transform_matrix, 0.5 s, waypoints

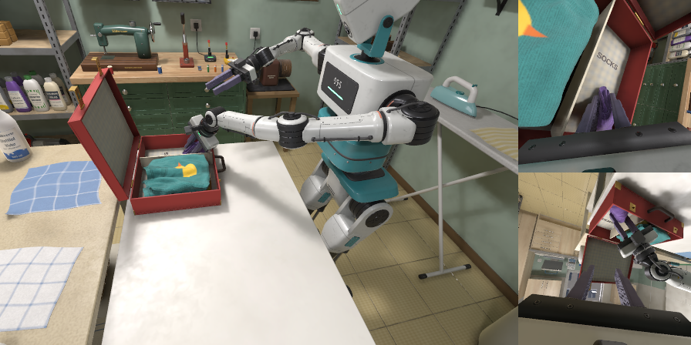R 499 -290 262, 88 33 -34, -35 94 1, 50. L 608 -226 32, 37 -48 -80, 42 -68 60, 26. Base. Camera 618 729 681, -24 -74 -63, -96 26 7
right matrix: -0.323 -0.348 0.880 0.499 -0.114 0.938 0.328 -0.290 -0.939 0.006 -0.343 0.262; gripper: 0.050
left matrix: 0.827 0.421 0.372 0.608 0.559 -0.678 -0.477 -0.226 0.051 0.603 -0.796 0.032; gripper: 0.026
base: 0.000 0.000 0.000

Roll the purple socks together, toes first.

right matrix: -0.324 -0.348 0.880 0.499 -0.114 0.938 0.328 -0.290 -0.939 0.006 -0.343 0.262
left matrix: 0.827 0.421 0.373 0.608 0.560 -0.677 -0.477 -0.226 0.052 0.603 -0.796 0.035; gripper: 0.034
